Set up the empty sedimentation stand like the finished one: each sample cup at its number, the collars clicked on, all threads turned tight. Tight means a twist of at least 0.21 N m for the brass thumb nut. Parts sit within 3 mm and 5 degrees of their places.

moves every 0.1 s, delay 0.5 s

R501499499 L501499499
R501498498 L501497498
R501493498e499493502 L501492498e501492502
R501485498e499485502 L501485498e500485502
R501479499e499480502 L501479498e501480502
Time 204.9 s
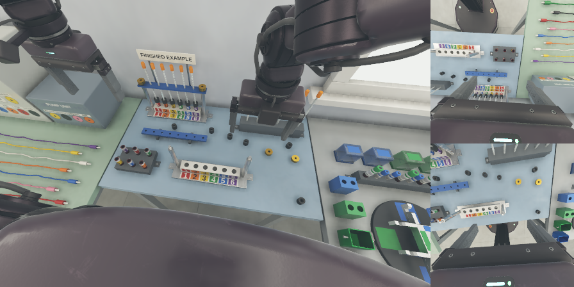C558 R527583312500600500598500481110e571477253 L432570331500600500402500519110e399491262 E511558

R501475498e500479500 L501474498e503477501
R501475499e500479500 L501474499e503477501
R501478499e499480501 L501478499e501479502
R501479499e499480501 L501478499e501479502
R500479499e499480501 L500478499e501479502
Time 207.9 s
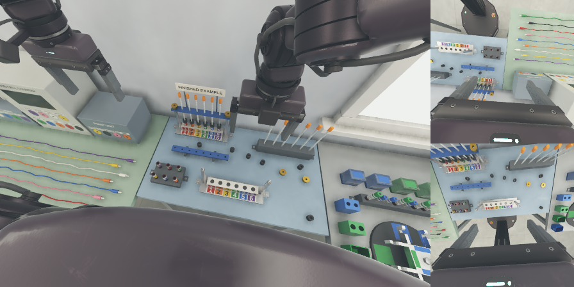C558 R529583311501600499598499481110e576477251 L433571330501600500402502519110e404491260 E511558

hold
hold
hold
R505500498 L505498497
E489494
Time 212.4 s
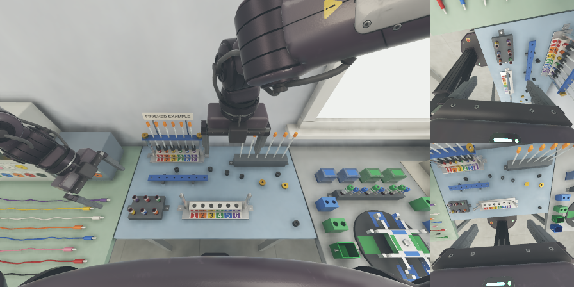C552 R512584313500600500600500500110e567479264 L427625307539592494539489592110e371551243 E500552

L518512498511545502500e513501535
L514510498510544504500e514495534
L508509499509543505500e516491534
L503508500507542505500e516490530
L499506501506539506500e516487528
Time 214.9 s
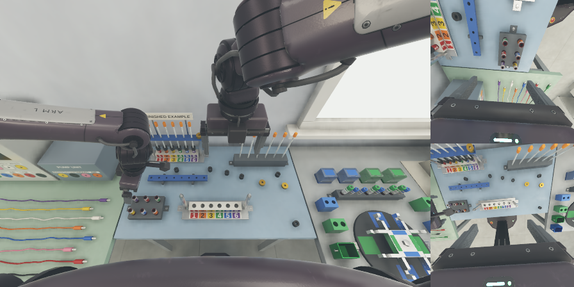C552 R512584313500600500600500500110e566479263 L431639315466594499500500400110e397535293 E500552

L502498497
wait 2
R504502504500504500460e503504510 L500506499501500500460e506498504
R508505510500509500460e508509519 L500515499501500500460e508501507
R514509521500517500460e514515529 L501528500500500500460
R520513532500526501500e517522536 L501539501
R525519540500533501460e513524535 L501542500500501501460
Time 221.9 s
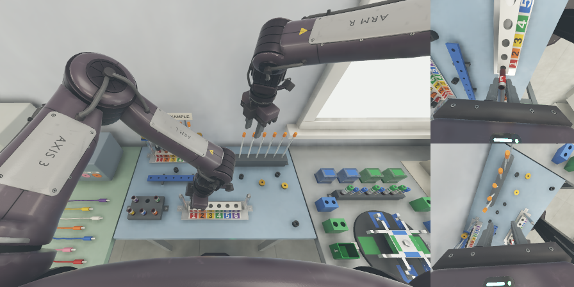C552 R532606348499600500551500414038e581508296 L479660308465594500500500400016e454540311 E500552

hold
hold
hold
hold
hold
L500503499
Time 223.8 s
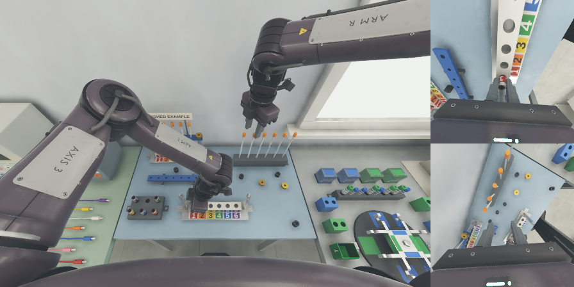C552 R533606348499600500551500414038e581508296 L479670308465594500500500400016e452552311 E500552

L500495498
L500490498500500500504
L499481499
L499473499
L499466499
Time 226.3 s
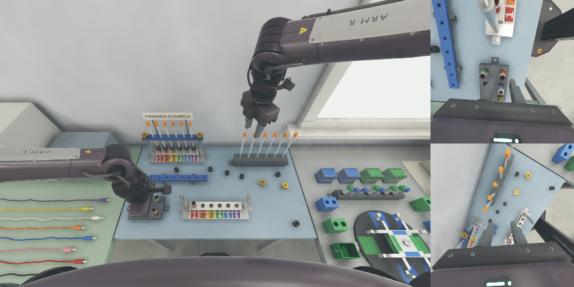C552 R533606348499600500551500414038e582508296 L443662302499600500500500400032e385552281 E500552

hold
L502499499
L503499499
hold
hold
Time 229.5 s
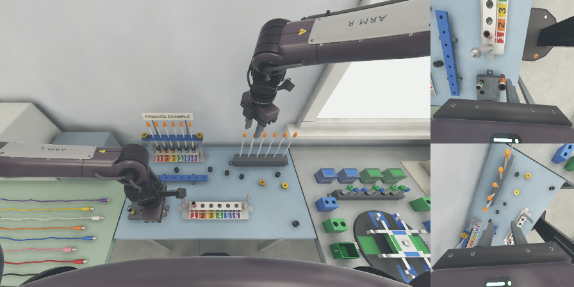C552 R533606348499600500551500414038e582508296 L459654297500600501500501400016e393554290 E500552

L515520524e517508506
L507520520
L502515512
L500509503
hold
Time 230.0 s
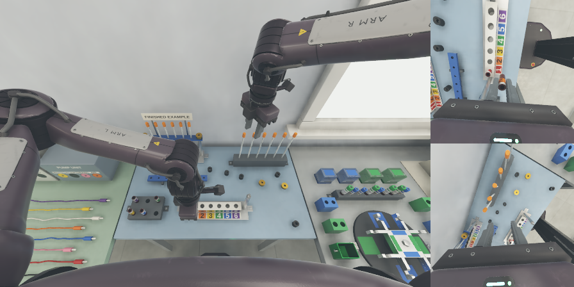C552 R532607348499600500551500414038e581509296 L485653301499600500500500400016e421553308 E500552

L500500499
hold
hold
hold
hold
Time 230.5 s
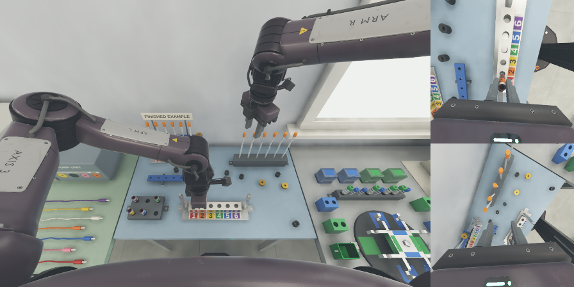C552 R533606348499600500551500414038e582508295 L489660308500600499500499400016e424556308 E500552

L499499498
L498500498
hold
hold
L500499499
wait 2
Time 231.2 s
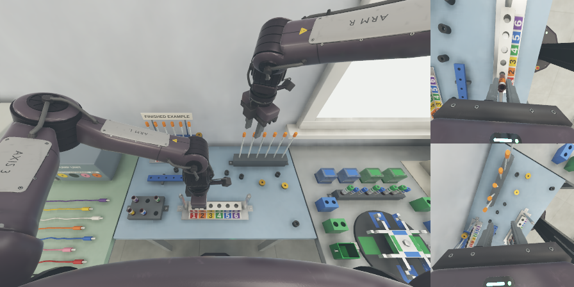C552 R533606348499600500551500414038e582508296 L489660308500600500500500400016e424556308 E500552

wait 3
L501502499
L501506499
L501512499
L501516500
L500516499
L500514499
L500510499
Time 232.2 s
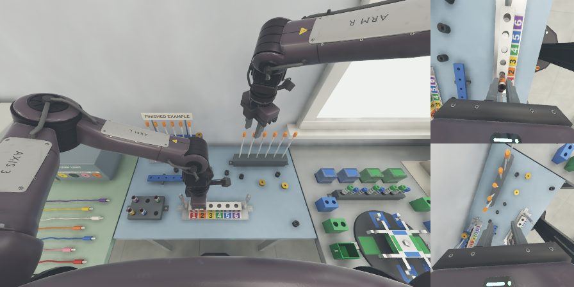C552 R533606348499600500551500414038e582508296 L489661308500600500500500400016e424556308 E500552

L499505499501500500513
hold
hold
L500500499
hold
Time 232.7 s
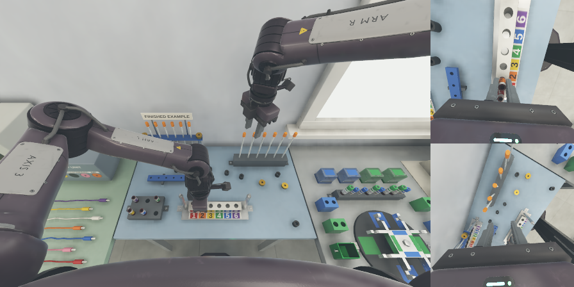C552 R533606348499600500551500414038e582508296 L489669308500600500500500400016e426561308 E500552

hold
L500498499
L500494499
L500489498500500500504
L498481497
L495473494
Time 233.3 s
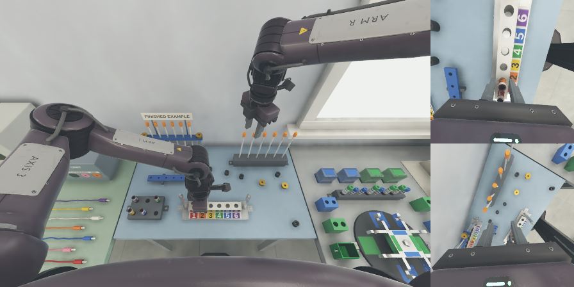C552 R533606348499600500551500414038e582508296 L489670308500600500500500400029e426562308 E500552

L489470484
L482471474
L473476466
L464482463
L456488470
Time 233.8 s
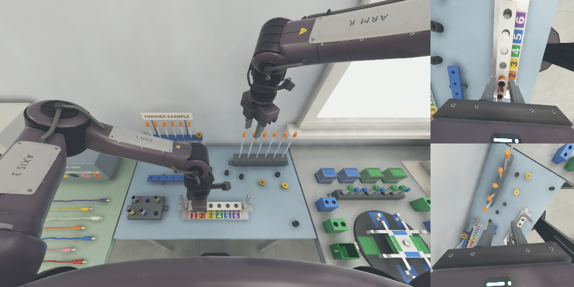C552 R533606348499600500551500414038e581508296 L489665308500600500500500400029e425559308 E500552

L450492481
L444496494e444489457
L441500504
L440504510
L441508513e461507438
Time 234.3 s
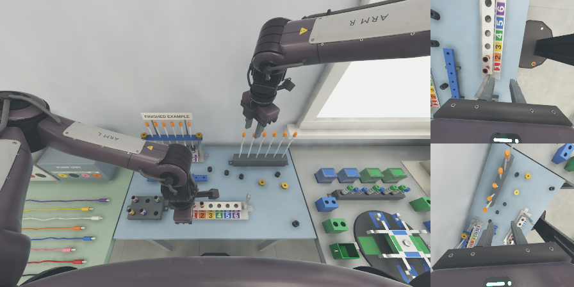C552 R532606348499600500551500414038e581508296 L474651292500600501500501400033e405551300 E500552

L444513517
L450518518
L462520517
L472519514
L485514508
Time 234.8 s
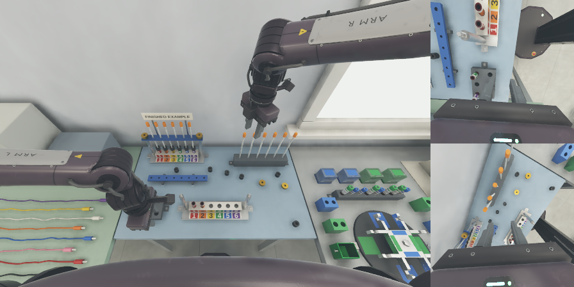C552 R533606348499600500551500414038e582508296 L447651292500600500500500400033e382548277 E500552

L494508503
hold
hold
hold
L501500499
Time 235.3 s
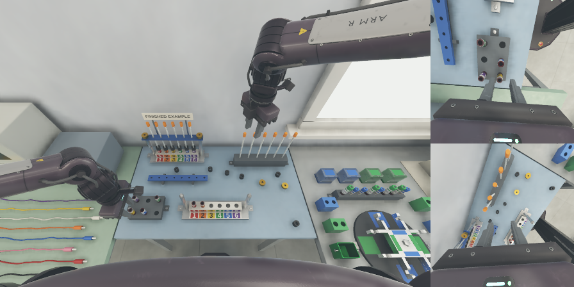C552 R533606349499600500551500414038e582508296 L422660301500600500500500400033e375551260 E500552

hold
L501504499
L502509498
L502515498
L502518498
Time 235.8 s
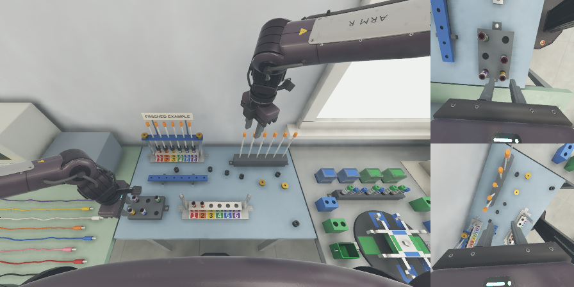C552 R533606348499600500551500414038e582508296 L420662302500600500500500400033e375552260 E500552

L501514499
L501507499500500500481
L501502499
hold
hold
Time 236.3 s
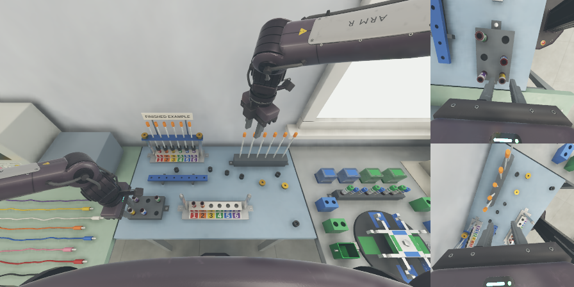C552 R533606348499600500551500414038e582508296 L421667302500600500500500400033e375553262 E500552

hold
hold
hold
L501495499
L501489499
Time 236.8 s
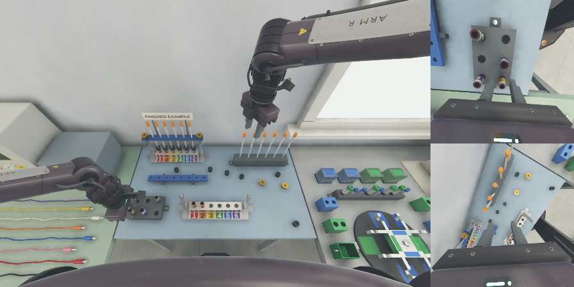C552 R533606348499600500551500414038e582508296 L421671302500600500500500400020e376554264 E500552

L501480499
L503473498
L511468497
L521468496
L534472494
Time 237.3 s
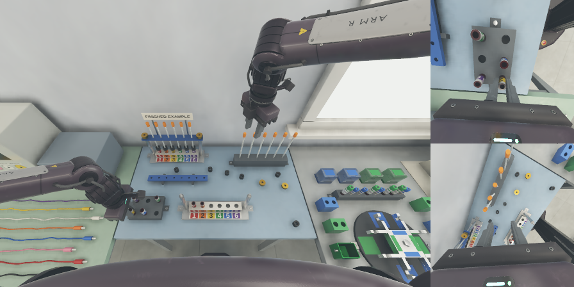C552 R533606348499600500551500414038e582508296 L421669302500600500500500400016e376554263 E500552

L546477492
L554480490
L558482489
L559484490
Re497501502 L560486491e547492556
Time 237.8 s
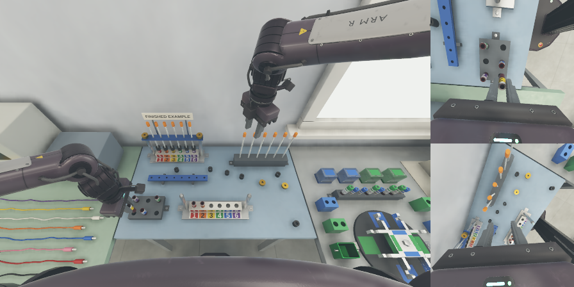C552 R533606348499600500551500414038e582508296 L430654301500600500500500400016e376551263 E500552

Re497501502 L560490495e556488554
L559496500e560494546
L558504506e559503536
L555511511e559500528
L547519516e552503520
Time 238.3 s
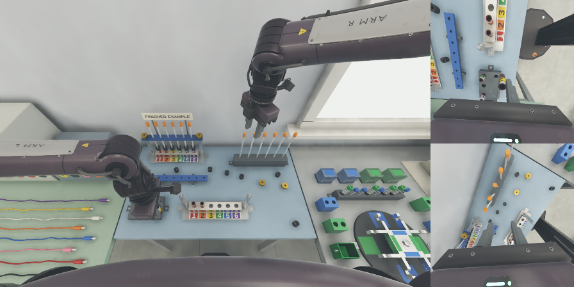C552 R533606348499600500551500414038e582508296 L457645296500600500500500400016e387550284 E500552

Re498501502 L536525521e539511511
L523528520e525521505
L512526517e512523501
L504519510
L500511503
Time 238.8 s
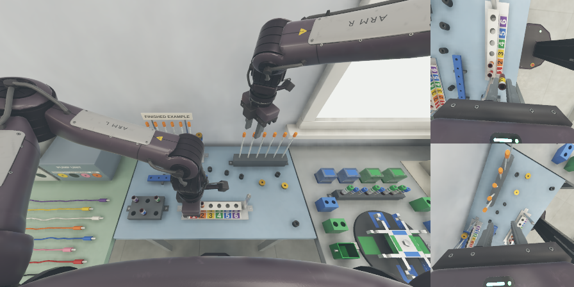C552 R532606348499600500551500414038e581508296 L490648301499600500500500400016e424548309 E500552

L500504500
hold
hold
hold
L499503499
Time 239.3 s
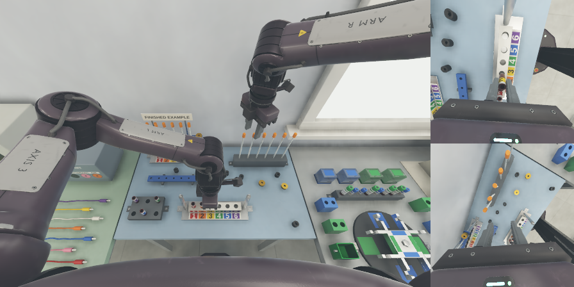C552 R533607348499600500551500414038e582509296 L497661308500600500500500400016e433557310 E500552

L498507499
L498512498
L499515498
L500515499
L500514499
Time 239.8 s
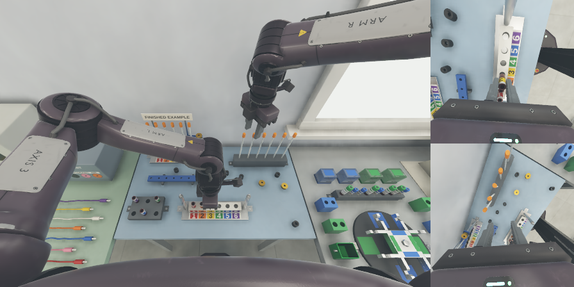C552 R532607348499600500551500414038e581509296 L497661308500600500500500400016e432557310 E500552

L500510499
L499505499500500500513
hold
hold
hold
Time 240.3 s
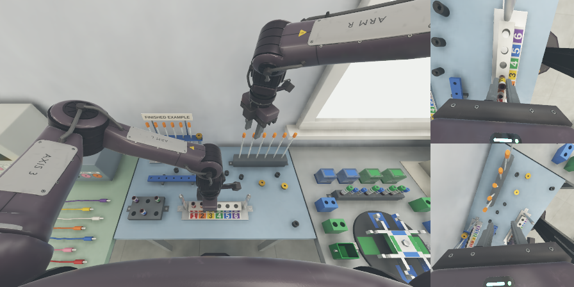C552 R532607348499600500551500414038e581509296 L497669308500600500500500400016e434562310 E500552

hold
hold
hold
L500495499
L499490499500500500504
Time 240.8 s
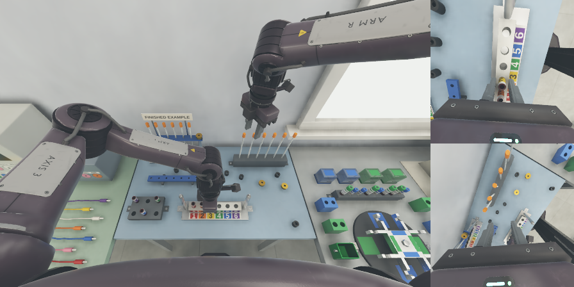C552 R532607348499600500551500414038e581509296 L497671308500600500500500400029e434563310 E500552

L497481501
L493474503
L483469510
L473468517
L463470523
L456473527
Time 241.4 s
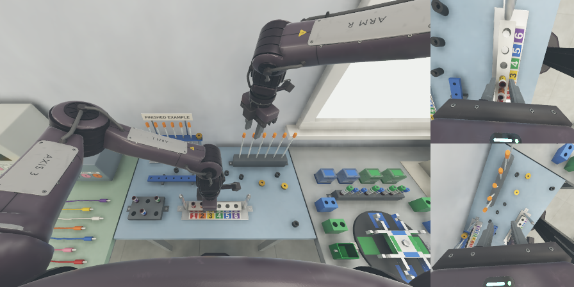C552 R532607348499600500551500414038e581509296 L497668308500600500500500400029e434562310 E500552

L452479524
L449485519
L448496508
L449508497e465498476
L453520486
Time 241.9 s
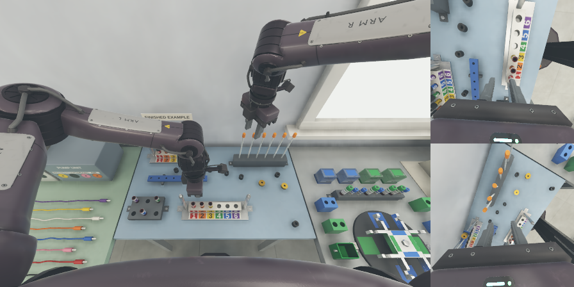C552 R532607348499600500551500414038e581509296 L483651318500600500500500400033e420551307 E500552

L460527479
L470529479
L480526482
L489518489e491514491
L495510495e494512494
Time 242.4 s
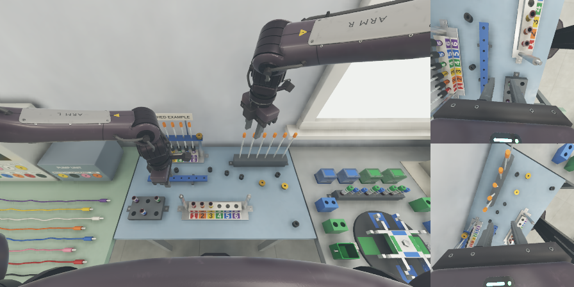C552 R533606348499600500551500414038e582508296 L456649323500600500500500400033e399544295 E500552

hold
L501500499
hold
hold
hold
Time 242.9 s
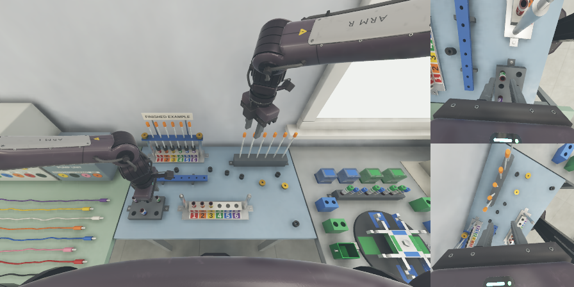C552 R533606348499600500551500414038e582508296 L443662315500600500500500400033e389551286 E500552

hold
L501499499
L502499499
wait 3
L501504498
L501509498
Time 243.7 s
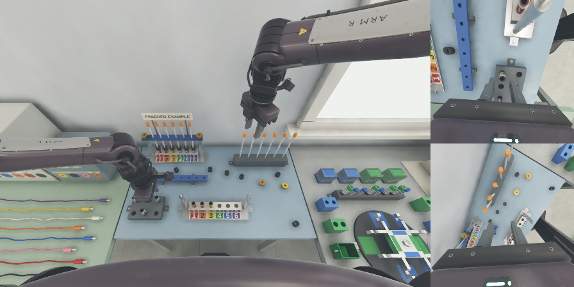C552 R533606348499600500551500414038e582508296 L443663315500600500500500400033e389552285 E500552

L501515499
L501518499
L501514499
L500507499501500500481
L501502499
hold
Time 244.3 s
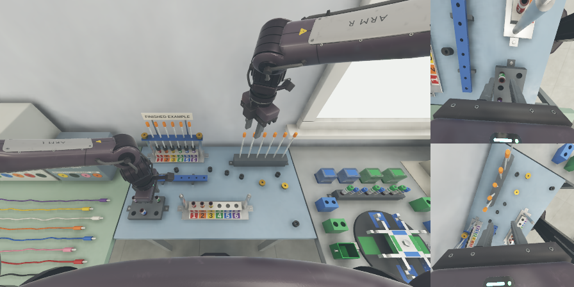C552 R533606348499600500551500414038e582508296 L443666314500600500500500400033e390554286 E500552

hold
hold
L500495499
L501490499
L503482499
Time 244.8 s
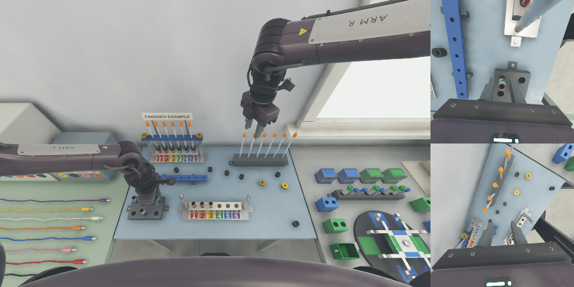C552 R533606348499600500551500414038e582508296 L443671314500600500500500400026e390556287 E500552

L506476500
L515474503
L526476507
L540482511
L550487514e540498534
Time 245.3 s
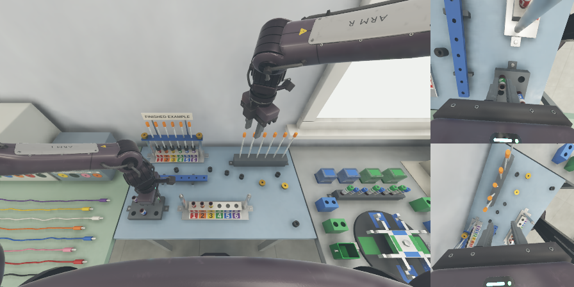C552 R533606348499600500551500414038e582508296 L443669314500600500500500400016e390556286 E500552

L556490515e545498534
L558491515
L558493511
L557494508
L553497499
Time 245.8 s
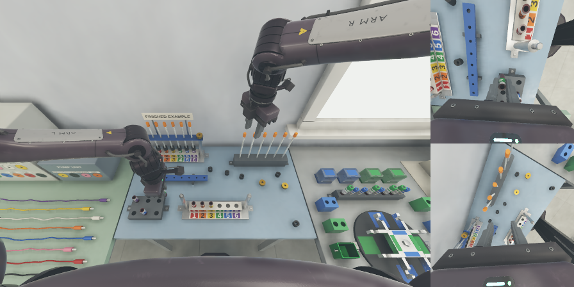C552 R533606348499600500551500414038e582508296 L458657319500600500500500400016e400551296 E500552

L548500488
L539505476
L529510467
L517512466
L508512472
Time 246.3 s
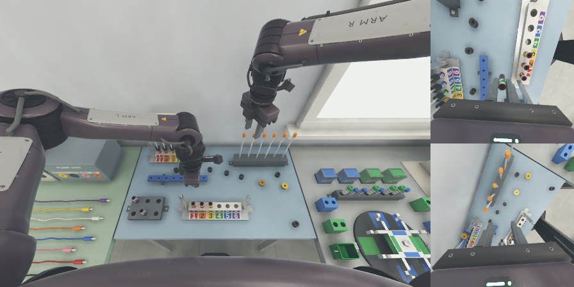C552 R532606348499600500551500414038e582508296 L488653325500600500500500400016e426554309 E500552

L502510483
L500507492
L500503497
hold
hold
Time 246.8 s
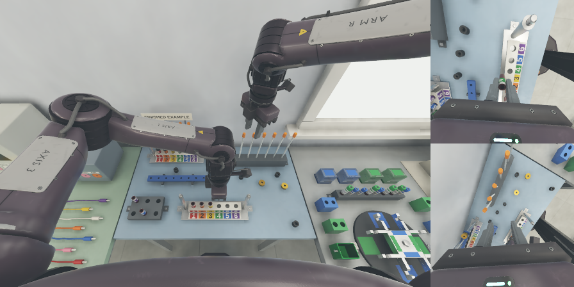C552 R532606348499600500551500414038e581508296 L505657313499600500500500400016e438559311 E500552

hold
hold
hold
L498499500
L497500500
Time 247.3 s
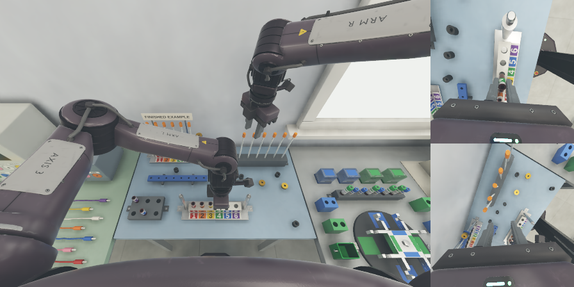C552 R532606348499600500551500414038e581508296 L506660308500600500500500400016e439561310 E500552

L498500499
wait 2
L500502498
L501506498
L501512499
L500516499
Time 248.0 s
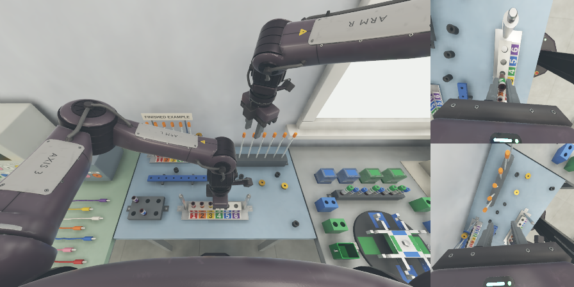C552 R532606348499600500551500414038e581508296 L505661308500600500500500400016e439561310 E500552

L499516499
L499514499
L500509499
L500505499500500500513
hold
hold
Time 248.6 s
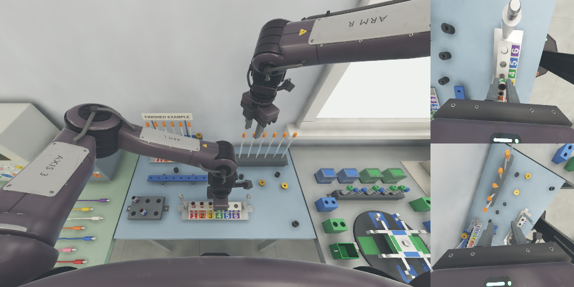C552 R532606348499600500551500414038e581508296 L506666308500600500500500400016e440565310 E500552

hold
hold
hold
L499499499
L499495499
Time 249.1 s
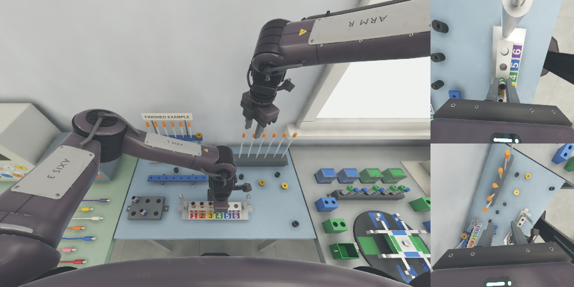C552 R532606348499600500551500414038e581508296 L506670308499600500500500400016e441567309 E500552

L499489499500500500504
L497481497
L493474494
L484470487
L474470481
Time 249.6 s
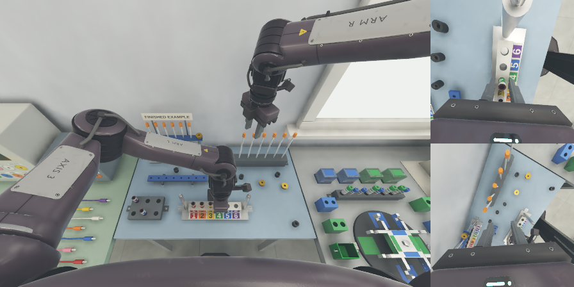C552 R532606348499600500551500414038e581508296 L506670308499600500500500400029e441566310 E500552

L462475476
L452481474500500500500e458478491
L446488478e454472487
L442492484e447478478
L440495490e438493466
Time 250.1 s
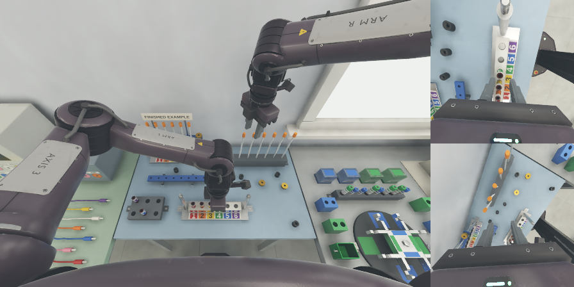C552 R532606348499600500551500414038e581508296 L502659305499600500500500400033e435561310 E500552

L439498494
L439504499
L441508505
L446514512
L453519516
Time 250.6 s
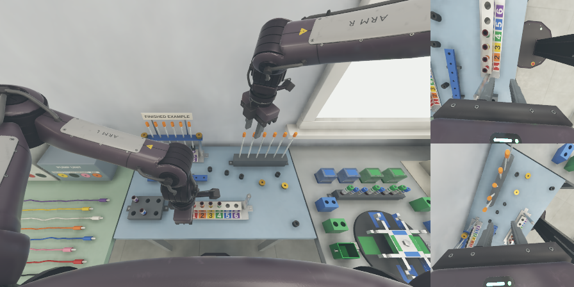C552 R533606348499600500551500414038e582508296 L473649294500600501500501400033e403548299 E500552

L463521516
L474520513
L486515508
L495509502e500508499
Le499506499
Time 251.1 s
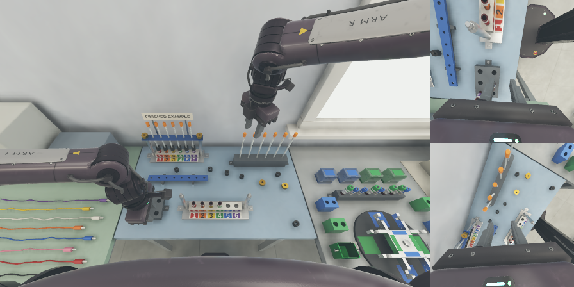C552 R533606348499600500551500414038e582508296 L442654297500600500500500400033e380549273 E500552

hold
hold
hold
hold
hold
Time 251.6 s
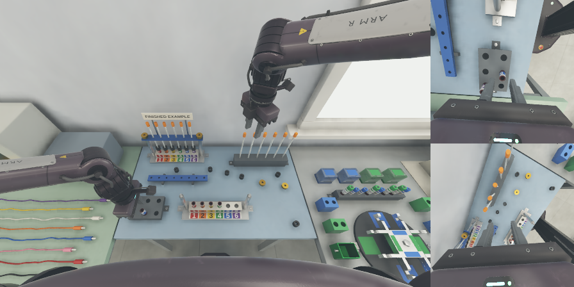C552 R533606348499600500551500414038e582508296 L432662302500600500500500400033e378552269 E500552

L502500499
L503499499
hold
hold
hold
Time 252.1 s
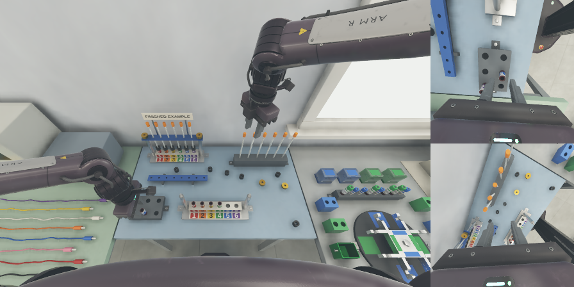C552 R533606348499600500551500414038e582508296 L431662302500600500500500400033e378553269 E500552

L501504499
L502510499
L501516499
L501518498
L501514499
L501508499500500500481
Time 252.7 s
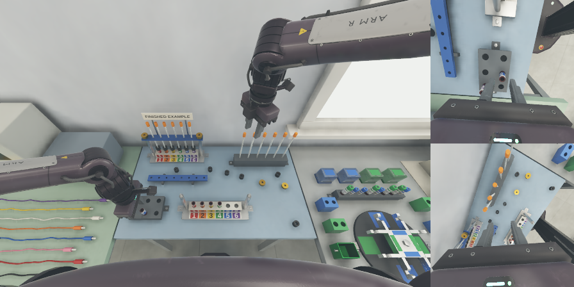C552 R533606348499600500551500414038e582508296 L432663302500600500500500400033e379553270 E500552

hold
L501500498
hold
hold
hold
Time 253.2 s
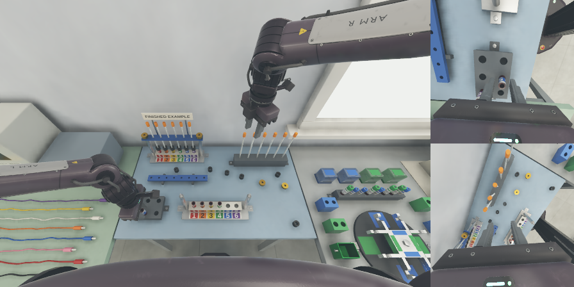C552 R533606348499600500551500414038e582508296 L432671302500600500500500400033e381556273 E500552

hold
L501495499
L501489499
L503480499
L506473497
